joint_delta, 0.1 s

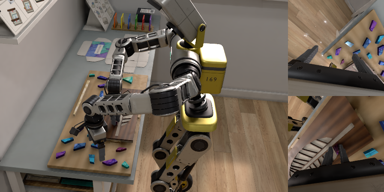R joints 75 -1 -96 88 75 -84 124, 351 86 57, -1 -1 -100, 54 84 -1, 21. L joints -32 119 15 109 -72 65 -123, 386 379 172, 0 1 -100, 50 -87 -1, 110. Torso joints 429. Base. Camera 180 1257 1097, 3 -80 -60, -100 -6 3

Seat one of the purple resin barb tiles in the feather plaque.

R516530511534511490469500 L500501500500500500500500 B500500500
